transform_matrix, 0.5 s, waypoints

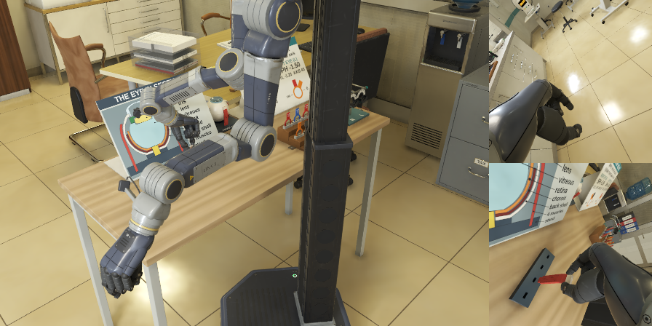R 314 -161 126, -25 15 -96, -53 -85 0, 5, tips 15 34 124, 15 62 126, 7 44 64, -10 42 58, -22 41 52. L 424 521 184, 0 -1 -100, -74 -67 1, 17, tips 15 -24 125, 15 -69 126, 7 -44 74, -10 -40 66, -21 -39 59. Base. Camera 215 1212 891, -5 -85 -52, -100 8 -2
right matrix: 0.815 -0.525 -0.245 0.314 -0.502 -0.851 0.153 -0.161 -0.289 -0.001 -0.957 0.126; gripper: 0.005; thumb: 0.015 0.034 0.124; index: 0.015 0.062 0.126; middle: 0.007 0.044 0.064; ring: -0.010 0.042 0.058; little: -0.022 0.041 0.052
left matrix: 0.673 -0.740 -0.001 0.424 -0.740 -0.673 -0.007 0.521 0.004 0.005 -1.000 0.184; gripper: 0.017; thumb: 0.015 -0.024 0.125; index: 0.015 -0.069 0.126; middle: 0.007 -0.044 0.074; ring: -0.010 -0.040 0.066; little: -0.021 -0.039 0.059
base: 0.000 0.000 0.000

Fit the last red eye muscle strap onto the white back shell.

right matrix: 0.750 -0.613 -0.249 0.287 -0.586 -0.790 0.181 -0.330 -0.307 0.010 -0.952 0.230; gripper: 0.000; thumb: 0.016 0.041 0.123; index: 0.016 0.055 0.124; ring: -0.010 0.041 0.058; little: -0.021 0.041 0.052
left matrix: 0.673 -0.740 -0.001 0.425 -0.740 -0.673 -0.006 0.521 0.004 0.004 -1.000 0.184; thumb: 0.015 -0.023 0.125; middle: 0.007 -0.043 0.073; little: -0.022 -0.040 0.058
